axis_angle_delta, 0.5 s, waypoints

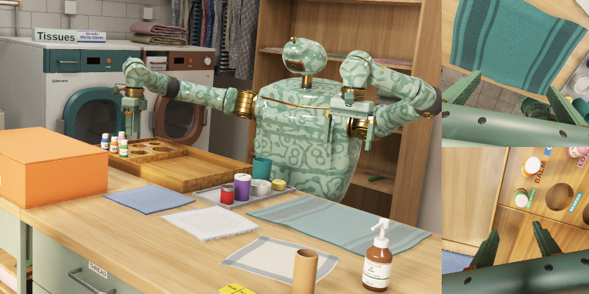R 502 -479 136, 1 1 -100, -96 -29 -1, 56. L 516 297 234, 1 1 -100, -4 -100 -1, 110. Base. Camera 2022 754 545, -85 -48 -22, -51 86 8

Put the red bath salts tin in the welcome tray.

right position: 0.6 2.9 0.2; rotation: 0.00 0.01 1.00 5.0
left position: 0.0 0.0 0.0
base: 0.0 0.0 0.0
